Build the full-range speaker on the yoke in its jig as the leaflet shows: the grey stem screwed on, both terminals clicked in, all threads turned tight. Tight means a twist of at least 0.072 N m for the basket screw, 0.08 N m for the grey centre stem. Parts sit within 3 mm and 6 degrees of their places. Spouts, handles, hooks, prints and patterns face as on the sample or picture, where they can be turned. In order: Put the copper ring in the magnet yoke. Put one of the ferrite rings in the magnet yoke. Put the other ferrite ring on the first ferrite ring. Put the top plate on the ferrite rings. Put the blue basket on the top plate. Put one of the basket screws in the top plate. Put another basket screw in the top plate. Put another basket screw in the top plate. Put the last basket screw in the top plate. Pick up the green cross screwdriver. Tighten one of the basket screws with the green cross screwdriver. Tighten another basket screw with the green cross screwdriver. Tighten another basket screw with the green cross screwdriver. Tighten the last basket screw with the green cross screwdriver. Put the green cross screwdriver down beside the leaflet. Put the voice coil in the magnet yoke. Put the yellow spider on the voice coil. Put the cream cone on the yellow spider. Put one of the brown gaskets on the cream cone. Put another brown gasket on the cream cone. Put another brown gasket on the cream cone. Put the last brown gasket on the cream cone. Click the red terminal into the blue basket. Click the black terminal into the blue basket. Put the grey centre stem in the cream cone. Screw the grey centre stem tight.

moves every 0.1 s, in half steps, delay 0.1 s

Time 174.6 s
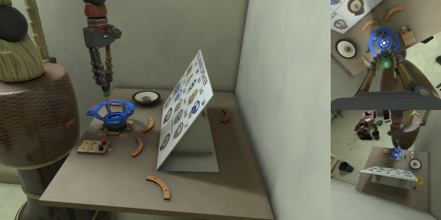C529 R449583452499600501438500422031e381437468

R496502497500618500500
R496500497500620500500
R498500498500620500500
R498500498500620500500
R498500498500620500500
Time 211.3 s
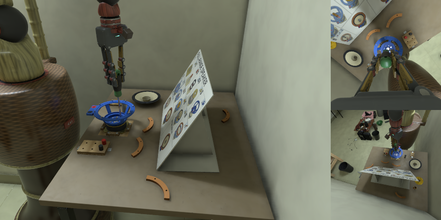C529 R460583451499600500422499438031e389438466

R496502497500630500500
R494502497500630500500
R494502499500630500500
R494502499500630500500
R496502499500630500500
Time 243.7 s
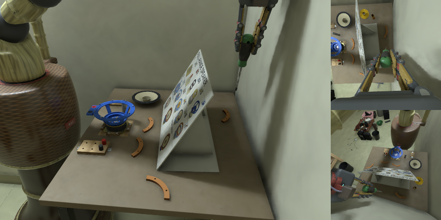C529 R561553424502596528600501490031e459488439

R496616499
R496614499
R496612499
R496600499
R494584499
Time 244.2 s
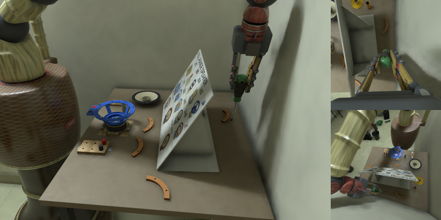C529 R561582424502596527600501490032e461495439

R496562499
R494544499
R495526493
R494514480498500500500
R494510468494500499500
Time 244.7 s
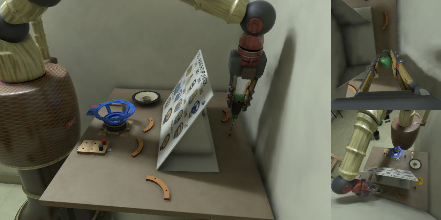C529 R561594423502596527600500490032e462499437

R491512460492500500500
R492520456492500500500
R491526453492500500500
R491530451490500500500
R491532451487500502500
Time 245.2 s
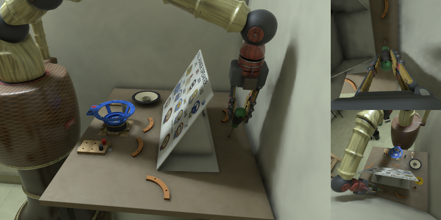C529 R559600411502598520600500490032e462503434

R492538456487500502500
R494544458488500500500
R493548462488500500500
R492550466490500500500
R493550470490500500500
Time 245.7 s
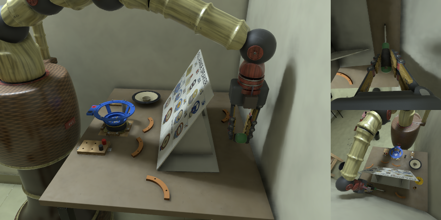C529 R558612401501599511600500491032e464511431

R495552475490500500500
R494548480490500500500
R494546487490500500500
R496540491490500500500
R495536495492500500500
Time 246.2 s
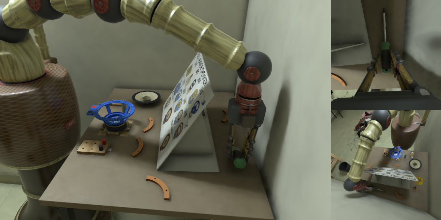C529 R558625396500600503600500491032e466518431

R494526499
hold
R498496500498500500500
hold
hold
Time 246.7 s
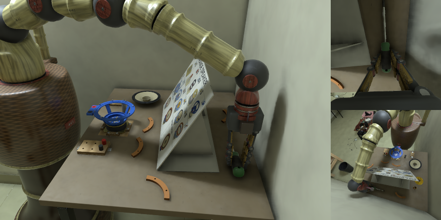C529 R558629396500600500600500490032e466521432

R496496501
hold
R496496501500500500515
hold
hold
hold
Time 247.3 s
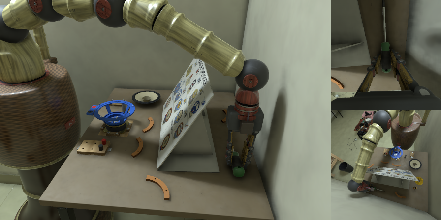C529 R558629396499600500600501490035e466521432

hold
hold
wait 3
R496496501
R495496503
hold
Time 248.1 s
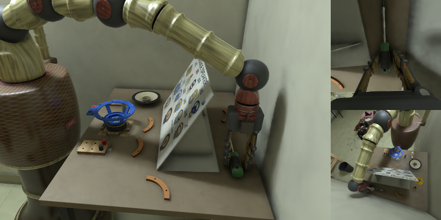C529 R558629396499600500600501490047e466520432

hold
hold
R496482499
R496468501
R496450501
R493444503500500500486
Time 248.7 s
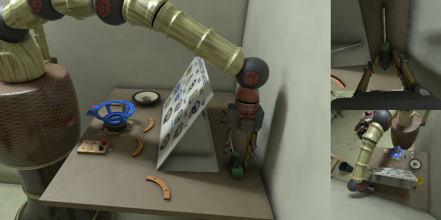C529 R558625396500600500600500490047e465516432

R497428506
R496416511
R495410524
R493414537502498500500
R489426557502492500500
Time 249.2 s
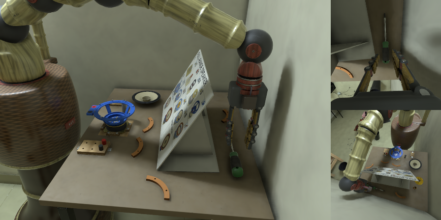C529 R557606399500600500600500490035e462502435

R489438569500482500500
R489458581500462500500
R487474587500446500500
R489486591500446500500
R486492593500454502500
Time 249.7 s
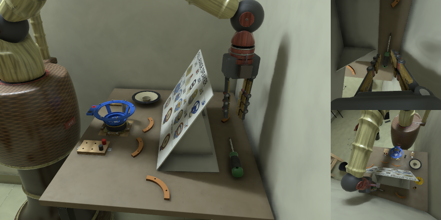C529 R555595418500600500598500520033e458488446

R486496593502460502500
R486498593502464500500
R489498591502464500500
R487496591500464500500
R487496591500464500500
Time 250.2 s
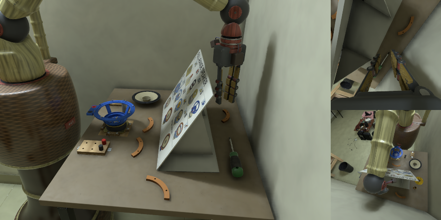C529 R553595442500600500586500552033e457483458

R489496591502464500500
R489496591502462500500
R487498591502462500500
R489494591500462500500
R489492591500464500500
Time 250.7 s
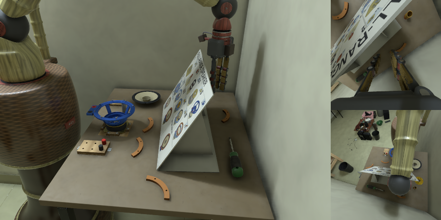C529 R550595466500600500564500577033e455479470

R489494591502464500500
R487494591502464500500
R487494591500462500500
R489494591500462500500
R489498591502458502500
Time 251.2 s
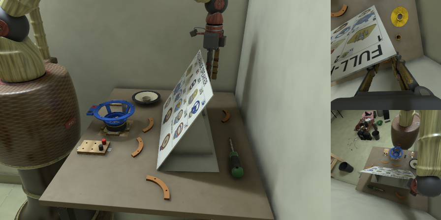C529 R548595490499600499536501593033e453478482

R487502589502452502500
R485510587502446500500
R483516576502444500500
R486536532504450503500
R491554484504462503500
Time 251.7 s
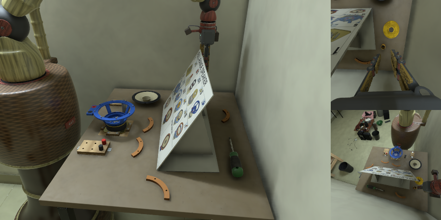C529 R545598511498600499492501600033e454481491

R493574462504478501500
R493578470
R489564486499498496500
R487538493499500494500
R490512498499500494500
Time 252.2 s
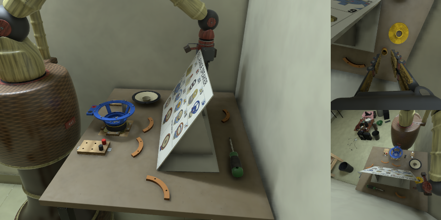C529 R544615506498600500478499598033e457487489

R493502497
hold
hold
hold
hold
